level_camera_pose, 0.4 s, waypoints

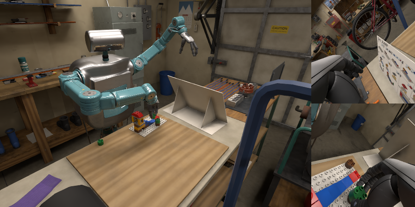R -13 554 947, 0 100 0, 37 0 93, 24, tips 16 27 124, 24 66 125, 6 66 125. L 221 250 1277, 0 100 0, -73 0 68, 96, tips 15 12 123, 21 -106 124, 4 -106 125. Base. Camera 657, 0 45 89, 100 -1 0
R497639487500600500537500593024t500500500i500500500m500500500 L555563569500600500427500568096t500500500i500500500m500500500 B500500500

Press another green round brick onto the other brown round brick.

R496640512500600500523500597009t502525492i498488496m500487495
